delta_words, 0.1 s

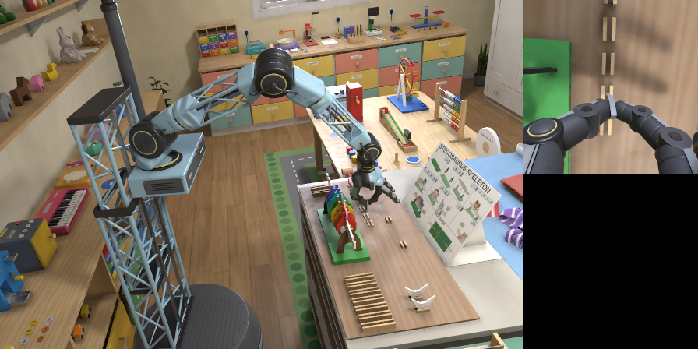R 302 980 1457, 3 98 22, 100 -5 8, 0, tips 0 -11 175, 30 112 167, 0 11 177, -30 112 167. Camera 1071, -6 48 87, 99 12 0

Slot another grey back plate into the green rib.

R left 12 up 52 near 10 tipaway 0t500528484i500492505m500459473r500492505
